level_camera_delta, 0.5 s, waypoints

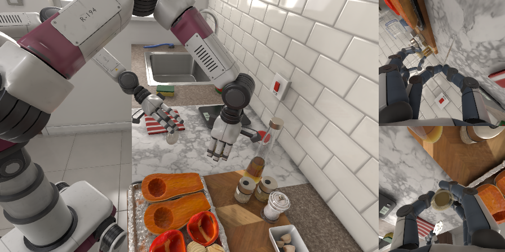R 141 474 456, -1 100 5, -42 4 -91, 27, tips 0 -23 144, 23 3 145, 0 22 147, -23 15 148. L -11 483 578, 76 47 -44, -3 70 72, 0, tips 0 8 144, 23 -78 145, 0 -5 145, -23 -78 145. Camera 1490, 6 63 77, 100 -9 0

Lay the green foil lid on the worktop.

R523527449503543499485t500509497i500500500m500494498r500491497 L500527497450466541500t500488494i500500500m500517491r500500500
